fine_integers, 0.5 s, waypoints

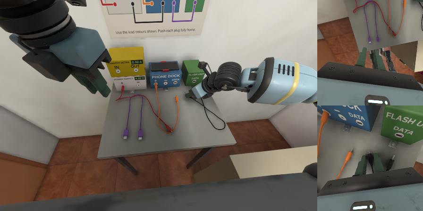R 589 -195 20, 46 30 -84, 55 -83 0, 21. L 408 110 251, 16 -6 -99, -41 -91 -1, 21. Base. Head -5 52. Camera 213 -7 427, 61 -5 -79, -9 -100 0
58949,-19525,1977,-27412,-8302,-8222,2105,40823,11008,25082,30379,-6515,2631,2147,0,0,0,-884,9062

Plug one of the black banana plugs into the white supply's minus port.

58993,-19403,1063,-27430,-8331,-8208,0,40839,11034,25077,30377,-6515,2631,2147,2,1,1,-883,9060
